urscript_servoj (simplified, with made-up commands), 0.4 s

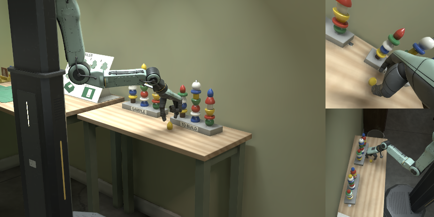R joints 46 -1 93 21 -61 -36, 463 -281 68, -1 0 -100, 97 -25 -1, 33, tips 19 20 148, 20 92 150, 8 52 89, -13 48 80. Torso joints 777. Camera -1238 -1545 738, 76 59 -28, 61 -79 0
servoj([0.8016, -0.0150, 1.6207, 0.3602, -1.0676, -0.6314])
rq_move(183)
set_thumb([0.019, 0.020, 0.148])
set_index([0.020, 0.092, 0.150])
set_middle([0.008, 0.052, 0.089])
set_ring([-0.013, 0.048, 0.080])
set_torso([0.777])

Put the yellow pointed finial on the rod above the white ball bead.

servoj([0.8016, -0.0118, 1.5944, 0.3646, -1.0437, -0.6381])
rq_move(190)
set_thumb([0.020, 0.024, 0.148])
set_index([0.020, 0.089, 0.150])
set_ring([-0.013, 0.048, 0.079])
